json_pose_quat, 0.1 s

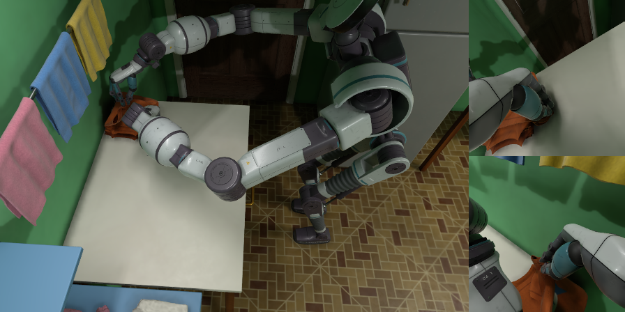R 943 -49 939, 12 36 -93, 92 31 23, 0, tips 21 45 154, 33 61 155, 6 63 153. L 825 -19 803, -1 -5 -100, -7 100 -5, 0, tips 19 -50 154, 32 -64 155, 5 -64 156. Base. Camera 459 951 1963, 1 -59 -81, -100 -4 1
{"right": {"position": [0.943, -0.049, 0.939], "rotation": [0.055, -0.560, -0.806, -0.183], "gripper": 0.000, "thumb": [0.021, 0.045, 0.154], "index": [0.033, 0.061, 0.155], "middle": [0.006, 0.063, 0.153]}, "left": {"position": [0.825, -0.019, 0.803], "rotation": [0.003, 0.034, -0.999, 0.023], "gripper": 0.000, "thumb": [0.019, -0.050, 0.154], "index": [0.032, -0.064, 0.155], "middle": [0.005, -0.064, 0.156]}, "base": [0.000, 0.000, 0.000]}

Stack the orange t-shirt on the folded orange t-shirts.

{"right": {"position": [0.943, -0.049, 0.938], "thumb": [0.025, 0.074, 0.142], "index": [0.028, 0.043, 0.147], "middle": [0.007, 0.056, 0.150]}, "left": {"position": [0.824, -0.018, 0.807], "rotation": [0.002, 0.034, -0.999, 0.037], "thumb": [0.024, -0.079, 0.142], "index": [0.029, -0.047, 0.147], "middle": [0.007, -0.053, 0.150]}}
